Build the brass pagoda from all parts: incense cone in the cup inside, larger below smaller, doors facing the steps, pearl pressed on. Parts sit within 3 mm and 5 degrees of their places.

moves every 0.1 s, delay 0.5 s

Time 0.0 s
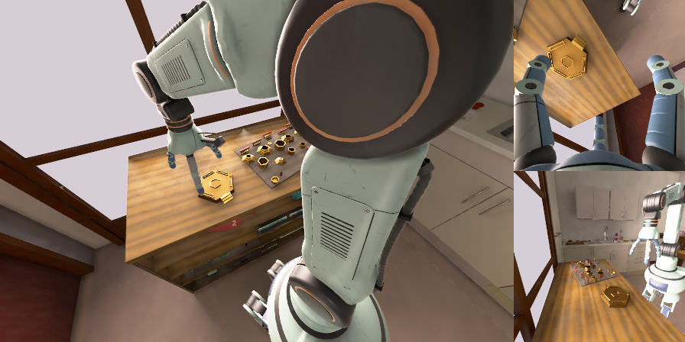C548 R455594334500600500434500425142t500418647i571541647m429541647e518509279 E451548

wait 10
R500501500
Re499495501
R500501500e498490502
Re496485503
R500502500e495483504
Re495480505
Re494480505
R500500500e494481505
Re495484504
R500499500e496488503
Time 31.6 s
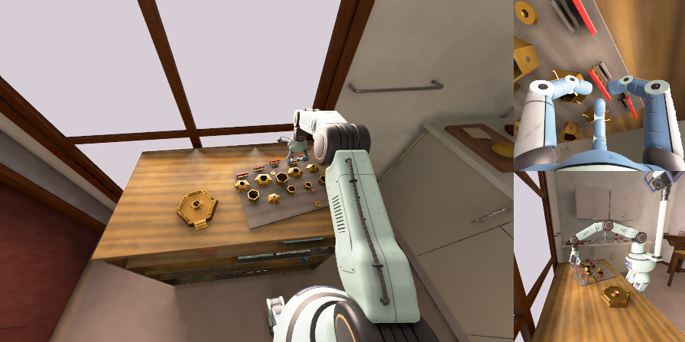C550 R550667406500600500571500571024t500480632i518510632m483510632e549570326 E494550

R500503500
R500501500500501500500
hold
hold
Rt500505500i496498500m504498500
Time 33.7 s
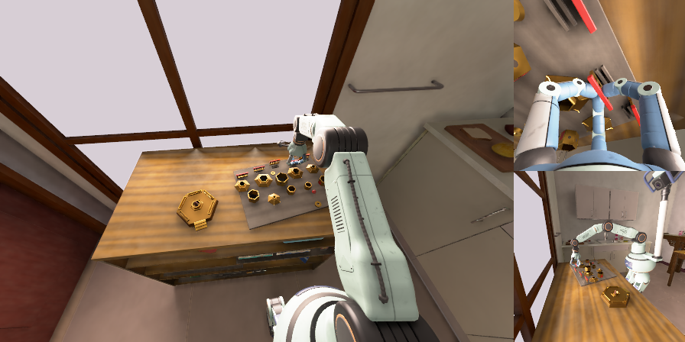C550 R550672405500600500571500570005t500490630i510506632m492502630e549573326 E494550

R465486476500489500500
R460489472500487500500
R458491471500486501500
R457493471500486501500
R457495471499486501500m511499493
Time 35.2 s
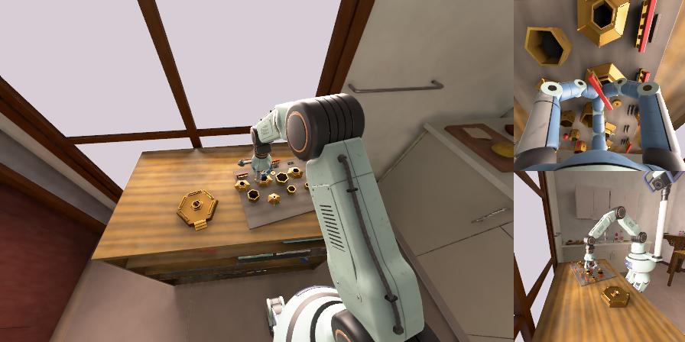C550 R500662371499600501521499598003t500491630i510506632m493502630e524544307 E494550

R458501471500486501500
R458502471500486501500
R459503472500487500500
R463502475500488500500i486491488m511501494
R468502478500489501500
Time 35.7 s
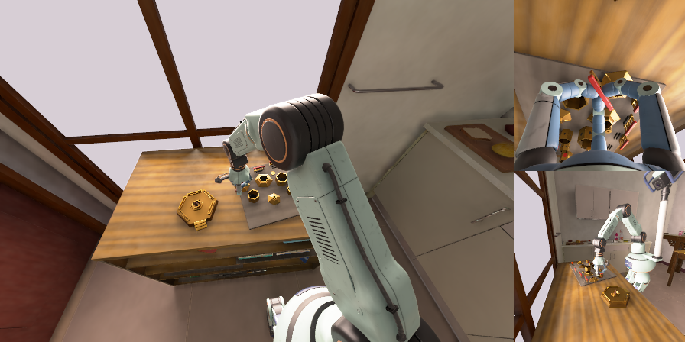C550 R479662357498600501497499600003t500491630i511506632m493502630e514542301 E494550

R480501486500493501500
R490501493
R497502498499499500500
R499503499
R500503500
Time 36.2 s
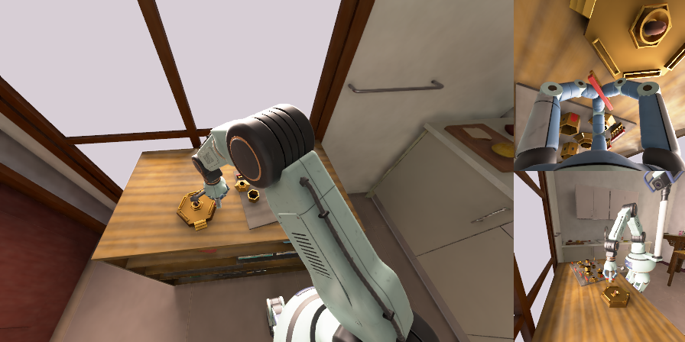C550 R455664341498600501470498595003t500491630i511506632m493503630e501544293 E494550

R500502500500500501500
hold
hold
R500500501501500501500
R500500501502499501500
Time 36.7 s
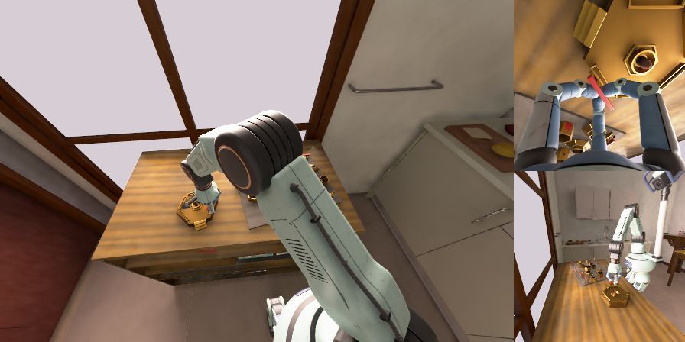C550 R450665338497600500465499594003t500491630i511506632m493503630e499545293 E494550

R499501501502499502500
R499502501503499503500t500505497m511501495
R499503502503498504500
R499504502503498503500
R500505501502499502500
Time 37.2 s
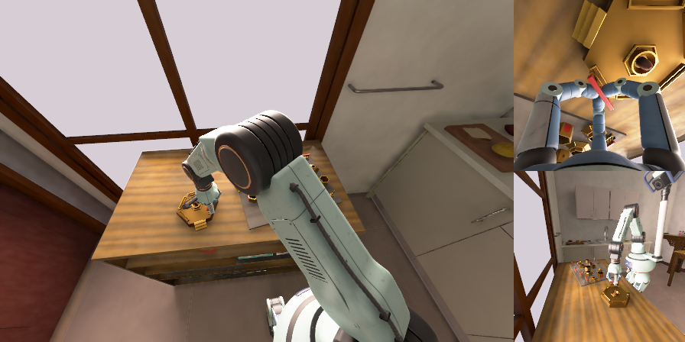C550 R450665338496600501465497594003t500491630i511506632m493503630e500545293 E494550

R500506500t500506495i487493490m510495492
R500506500
R500505500
R500506500
R500506499
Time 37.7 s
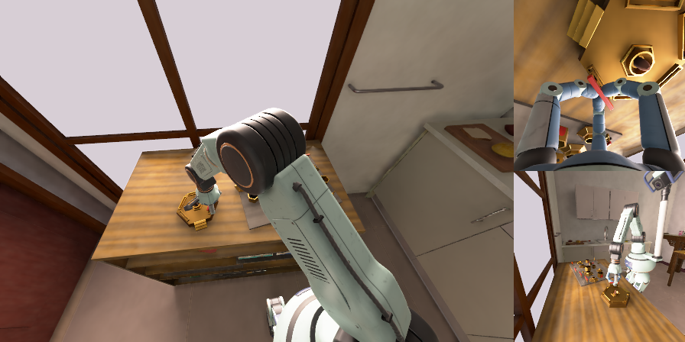C550 R449667339491599506463491592003t500491631i511506632m493503631e500544293 E494550

R500506500t500506497i487493491m510498494
R500505500
R500506500
hold
hold
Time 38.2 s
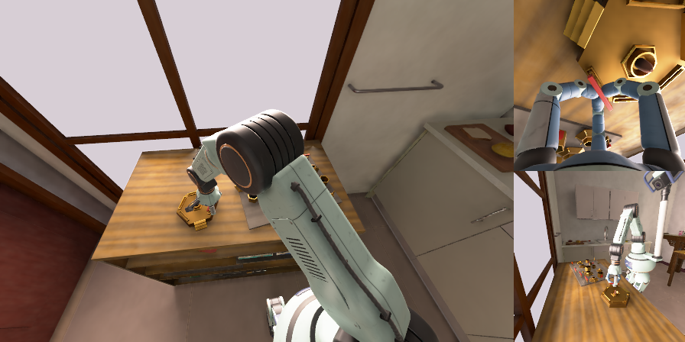C550 R449669339490599506463490592003t500491630i511505631m493501629e500545293 E494550

hold
R500502500t500504498i490495494m507498496
R500501500t500501499i496498498m503499498
R500501500t500499500i501500500m499500500
R500500500t500497500i502501500m497502500
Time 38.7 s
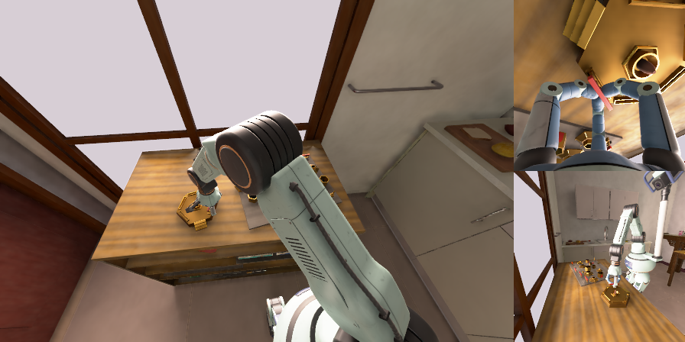C550 R449670339490599506463490592003t500491630i511506631m493502629e499545294 E494550

R500497500t500495500i504502500m496503500
R500494500t500491502i506504500m491507501
R500491500t500490502i506504500m491508502
R502489501t500495502i503502501m494506503
R508489505i500501501
R516489511500501500500
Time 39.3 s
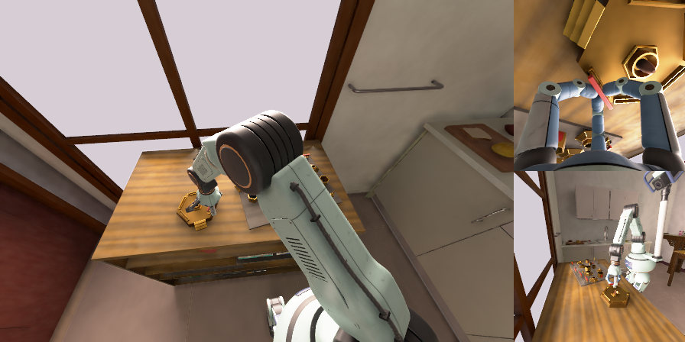C550 R450669339490599506463491592007t500489630i513507632m491502630e500545294 E494550

R527491519i499500500
R537493526500502499500
R542495530
R543497531500502499500
R543498531500502499500
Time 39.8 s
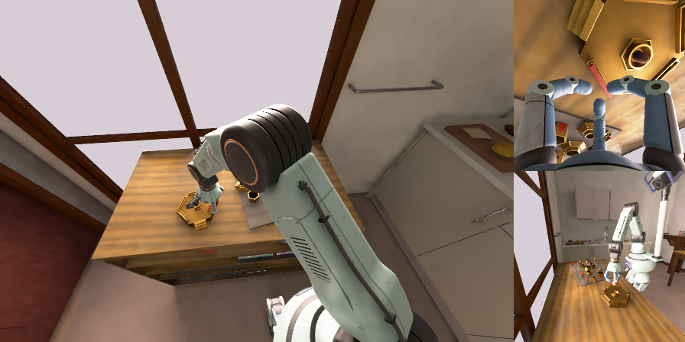C550 R453664341490599506463490593024t500480632i518510633m483510633e503541293 E494550

R542499530500502499500
R544499531501502499500
R543500531501502499500
R543501530500502498500
R543501530500502498500
